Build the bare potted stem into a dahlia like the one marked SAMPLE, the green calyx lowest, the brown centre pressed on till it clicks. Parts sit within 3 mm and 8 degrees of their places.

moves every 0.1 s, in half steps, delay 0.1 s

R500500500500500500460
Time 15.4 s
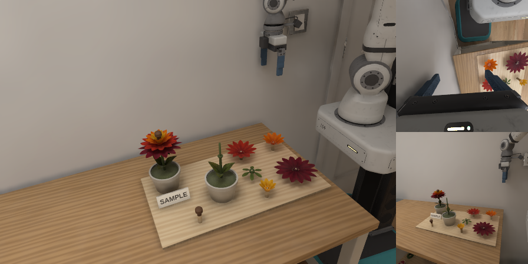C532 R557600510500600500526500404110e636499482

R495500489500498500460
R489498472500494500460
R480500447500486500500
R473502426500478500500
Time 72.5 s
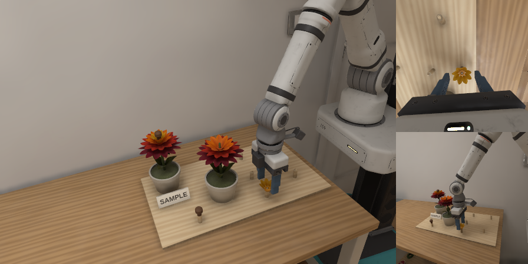C532 R535651410500600500536500407060e584521446

hold
hold
hold
hold
R502500500500500500497
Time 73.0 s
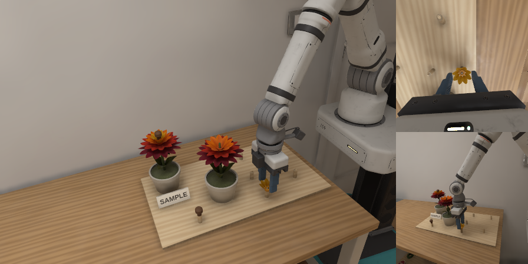C532 R535651410500600500536500407046e584521446

R502500500500500500496
R500500500500500500509
hold
hold
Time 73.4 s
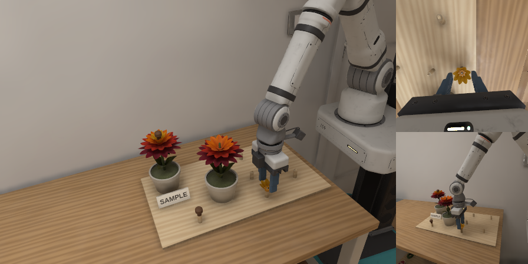C532 R535651410500600500536500407045e584521446

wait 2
R500488500
R500476500
R500464500
R500454500500498500500
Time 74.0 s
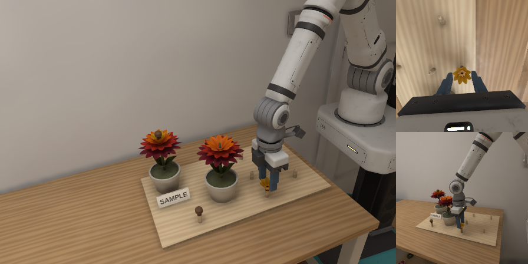C532 R535649410500600500536500407045e585519446

R494438501500488500500
R488426503500478500500
R484424504500470500500
R484428504500464500500
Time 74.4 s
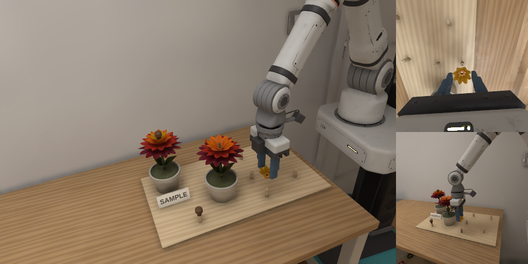C532 R534634410500600500546500411045e592514452

R486436501500462500500
R486442501500462500500
R486446501500462500500
R484450504500462500500
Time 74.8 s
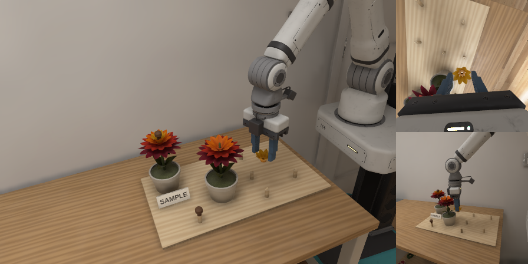C532 R531622411500600500566500425045e595511455

R482456504500462500500
R478460503500462500500
R474466504500462500500
R470470505500462500500
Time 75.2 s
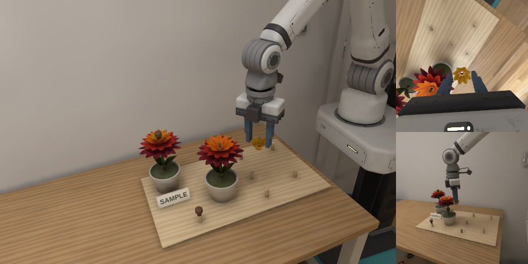C532 R527613411500600500584500446045e596510457

R466474506500462500500
R461476507500462500500
R455480508500464500500
R446486508500464500500
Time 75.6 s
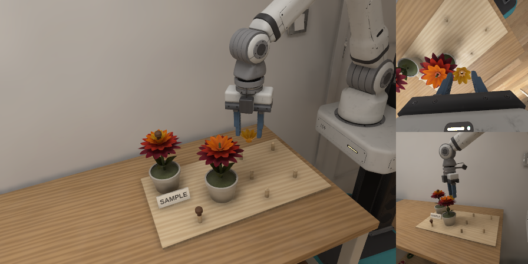C532 R520607413500600500596500472045e593511458

R437492510500464502500
R431500512500470502500
R443506509500482500500
R461510507500492500500
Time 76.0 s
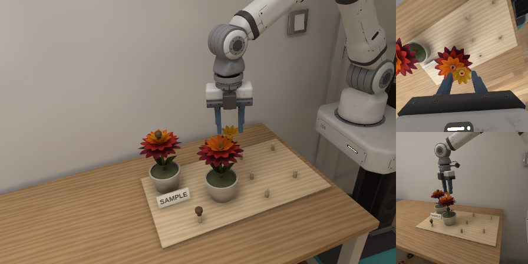C532 R506605415500600500600500498045e583517456

R480506502
R494502501
hold
hold
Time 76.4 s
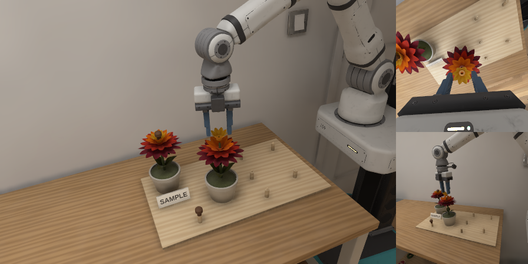C532 R502607415500600500600500500045e581518455

hold
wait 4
R500506500
R500510500
R502512500
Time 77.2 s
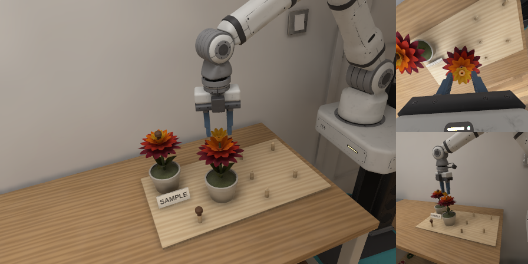C532 R502607415500600500600500500045e581518455

R502510500
R500510500
R500512500
R500514500
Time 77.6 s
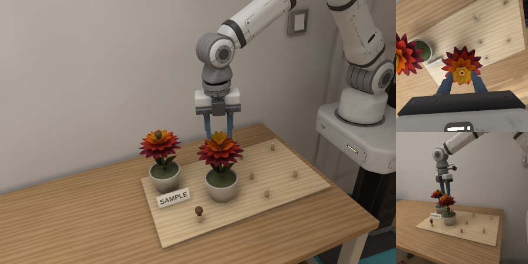C532 R502610415500600500600500500045e580519455

R500514502
R500514500
R500512500
R500508500
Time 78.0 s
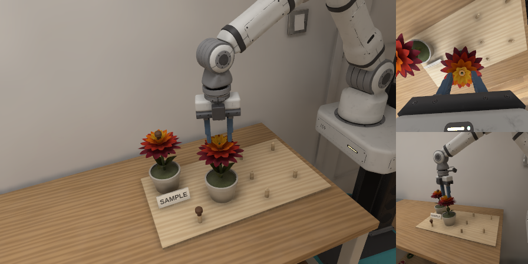C532 R502613415500600500600500500045e580519455

hold
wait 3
R502498500500500500508
hold
hold
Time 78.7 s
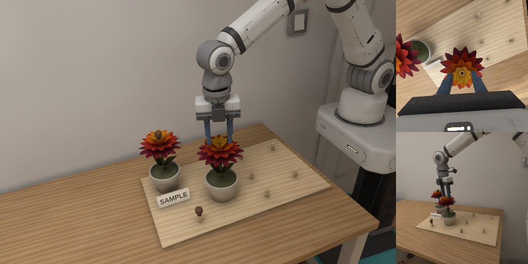C532 R502613415500600500600500500045e580520455

R500500500
hold
hold
R500496500
R500490500
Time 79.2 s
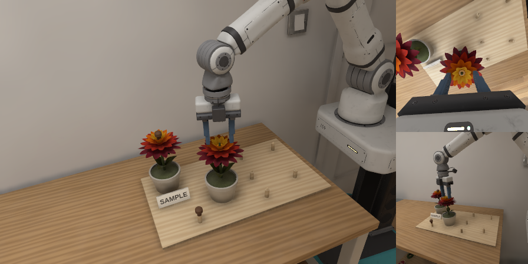C532 R502613415500600500600500500053e580520455

R500486500
R500484500
R500486500
hold
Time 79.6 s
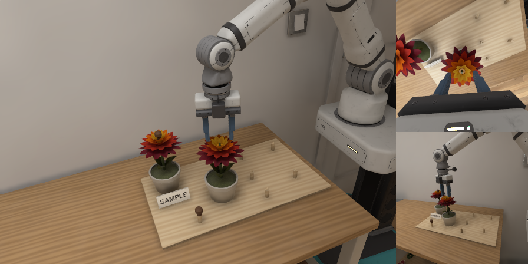C532 R502610415500600500600500500053e580519455

hold
hold
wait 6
R496498493500506502500
R490498484500514502500
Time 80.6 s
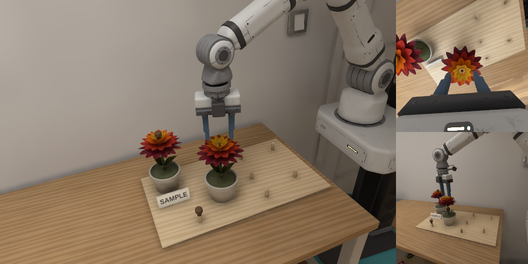C532 R502610415500600500600500500053e580519455

R484498475500524502500
R479498470498530502500
R479498470498536502500
R481498471499538504500
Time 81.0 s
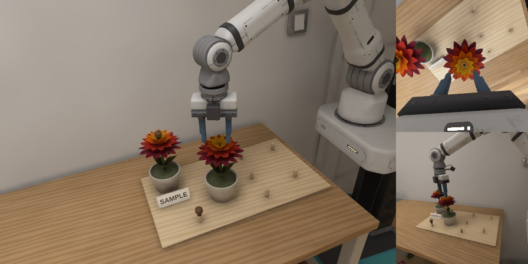C532 R499610411499600500599501484053e578521452

R482500473501538504500
R482500473501538504500
R484502477498538502500
R487502478498538502500
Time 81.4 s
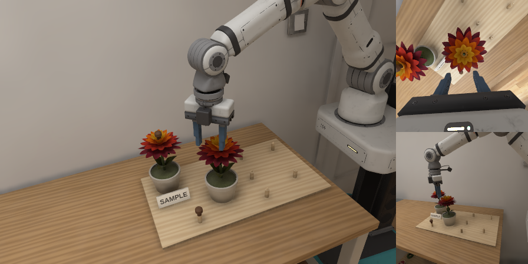C532 R495610405496600501591504458053e575525449

R488502482499538504500
R488502482499538504500
R488504484499538504500
R488506484501536504500
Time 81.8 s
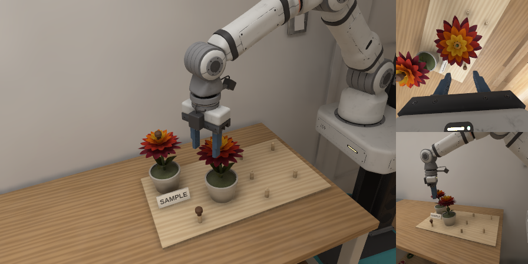C532 R492610400494600502573506432053e573528446

R490506484501536504500
R491506486498538502500
R491506488498538502500
R491508490500538502500
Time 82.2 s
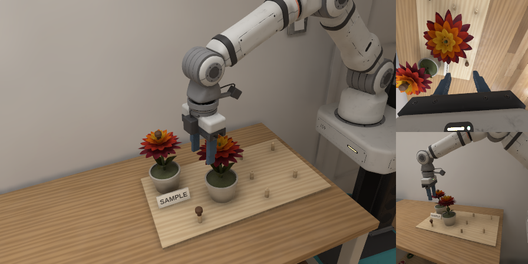C532 R490612397492600503551507414053e571531443

R491508488501538504500
R493510489499538504500
R493510489499538504500
R494510491501538504500
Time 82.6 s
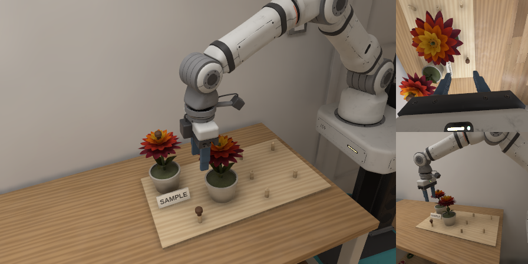C532 R488613395491599505529508405053e570534441

R494510491501536504500
R494512491498536502500
R494512493498538502500
R494512493499538504500
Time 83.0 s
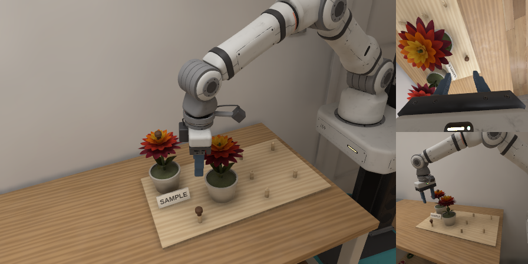C532 R487616393491599508498508400053e568538438

R496514493501538504500
R497514495501538504500
R495516495498538502500
R497516495498538502500
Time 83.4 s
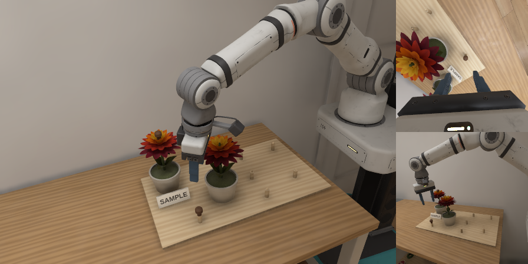C532 R486619391491599511470508405053e567541436

R497516497501538504500
R497518497501538504500
R499520496499538504500
R499520496499536504500
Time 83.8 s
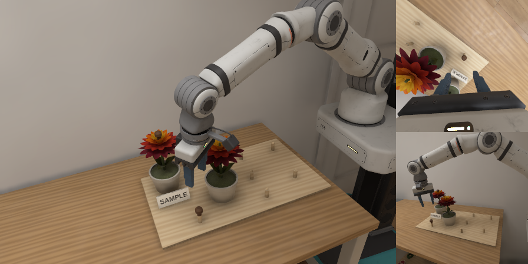C532 R485623390492599513445506417053e565544434

R499522496500536502500
R500524498500538502500
R498526498499538504500
R500526500499538504500
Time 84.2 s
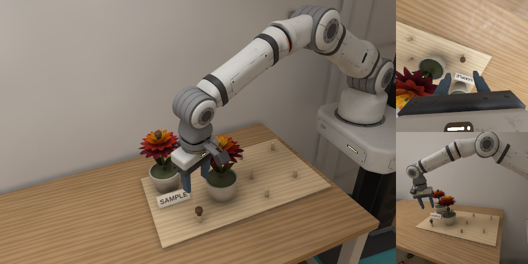C532 R485627390493599515426505433053e564547433

R502530500499538504500
R500532500500538502500
R500534502500538502500
R500536502499536504500
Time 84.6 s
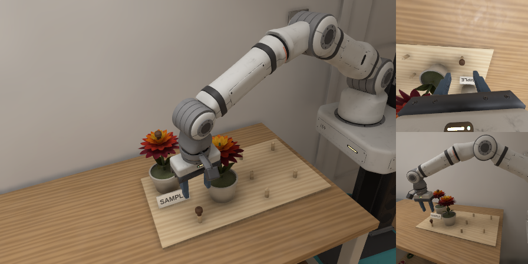C532 R485633390495599516410502456053e562551432

R500538500499534504500
R502538500500530502500
R500538500500520502500
R500532500
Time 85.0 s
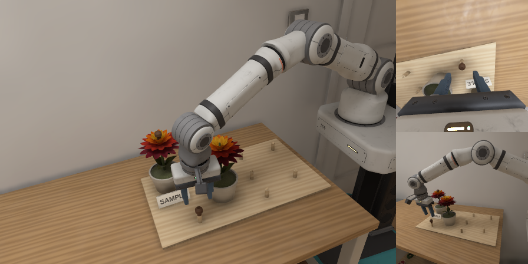C532 R485642390497598517402500481053e560556430

R502518502
hold
R500500500
hold
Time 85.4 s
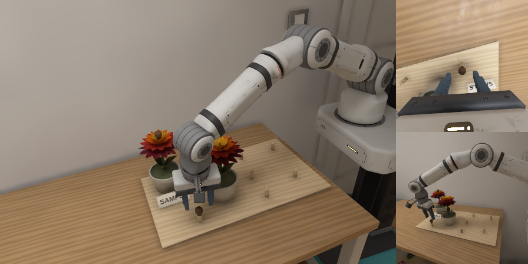C532 R485646390497598517401500483053e559557430

hold
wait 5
R500508502500500500482
R499518504
R499522504
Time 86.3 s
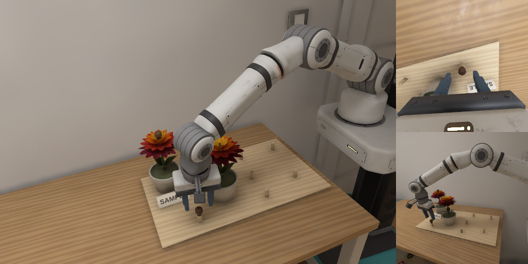C532 R485648390497598517402500483053e559557430

R498520502
R500514500
R500510500
hold
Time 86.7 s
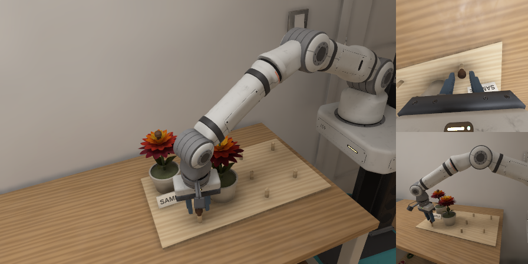C532 R485651391497598517402500483035e558559430

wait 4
R500500500500500500466
hold
hold
hold
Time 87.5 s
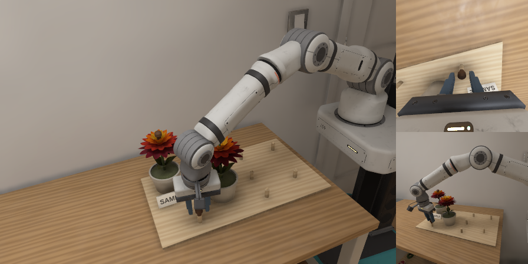C532 R485651391497598517402500483027e558559430

hold
hold
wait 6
R502488500
R502474500
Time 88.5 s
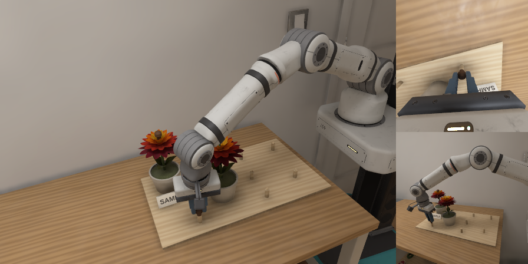C532 R485651391497598517402500483019e558559430

R502460500
R500452502500498500500
R501450504500488500500
R503454505500474500500
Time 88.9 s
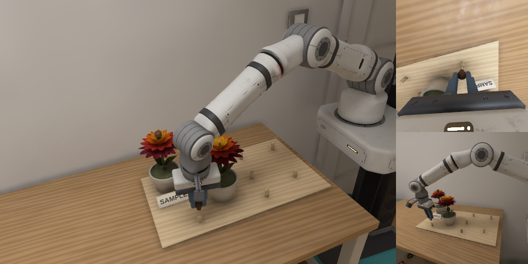C532 R485644391496598517402500482019e560555431

R503460505500466500500
R503464505500462500500
R501466506500462500500
R503468505500462498500
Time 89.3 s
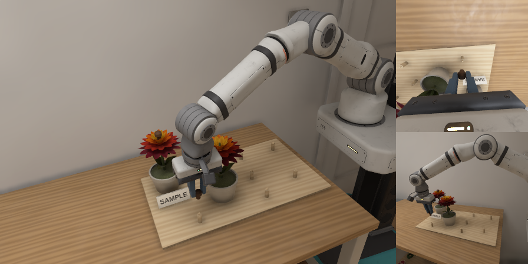C532 R485635392492598516410499457019e564547433

R503470505500462500500
R501472504500460500500
R503474503500460500500
R503474503500462500500
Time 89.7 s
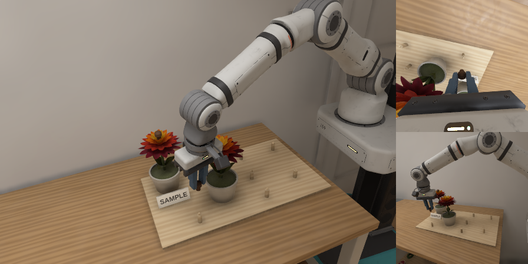C532 R486628393488598513425500433019e566541436

R503476503500462500500
R501474504500462500500
R500476502500462500500
R503476503500462500500
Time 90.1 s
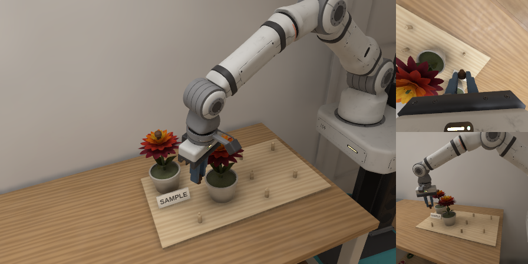C532 R486623393485598509447500415019e569537438

R503478503500460500500
R501478504500460500500
R503480503500462500500
R503480503500462500500
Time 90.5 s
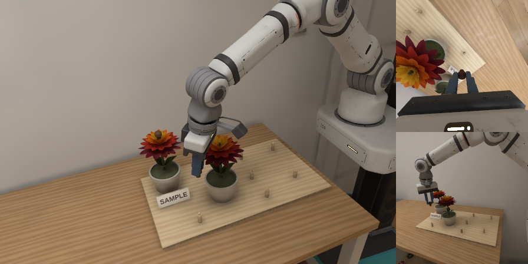C532 R487619394483598505470500405019e571534440

R505478503500462500500
R505480505500462500500
R505482505500462500500
R505482505500460500500
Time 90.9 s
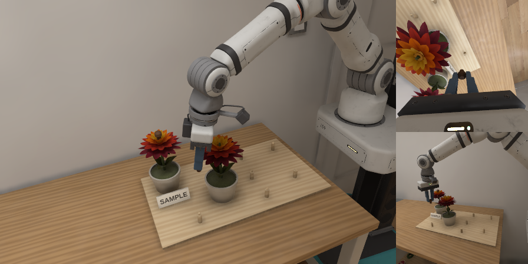C532 R487615395483598500498500400019e573530443

R505484505500460500500
R506484507500462500500
R506486509500462500500
R506486509500462500500
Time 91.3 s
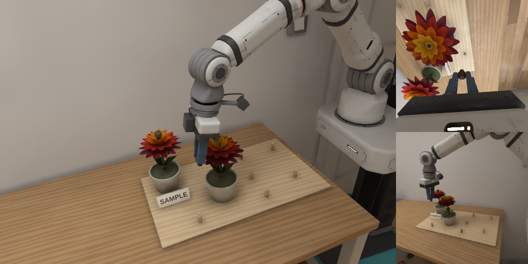C532 R488612396483598495526500403019e575527446

R506486507500462500500
R508486508500462500500
R509488510500460500500
R509488510500460500500
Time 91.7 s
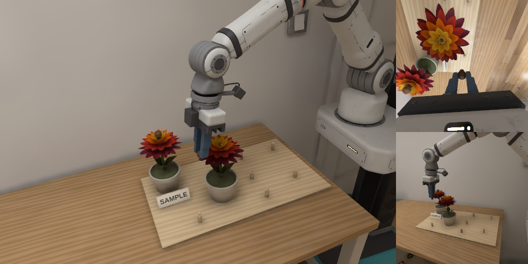C532 R490609397485598491552500415019e576525448

R511488512500462500500
R511490512500462500500
R511490514500462500500
R511492514500460500500
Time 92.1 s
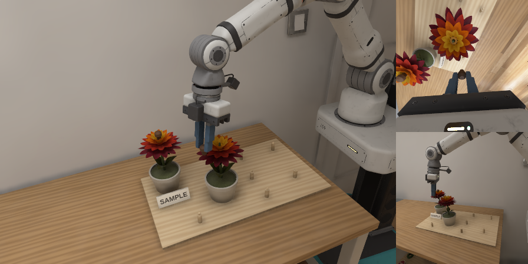C532 R492607400488598487574500433019e577523451

R512492516500460500500
R514492517500462500500
R515494519500462500500
R517496521500462500500
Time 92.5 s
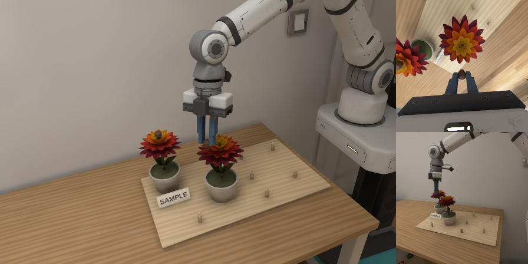C532 R495605404493598484592500460019e579520454

R518496525500462500500
R521496528500462500500
R521500530500462500500
R521502530500468500500
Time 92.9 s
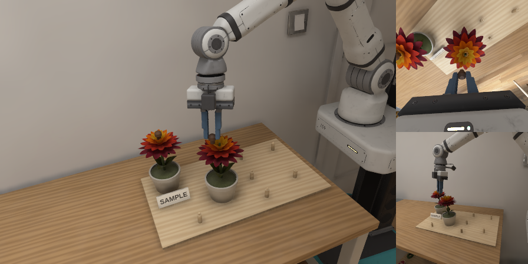C532 R498604409497598482599500487019e581518458

R519508530502480500500
R518510527
R512506516500498500500
R505502505
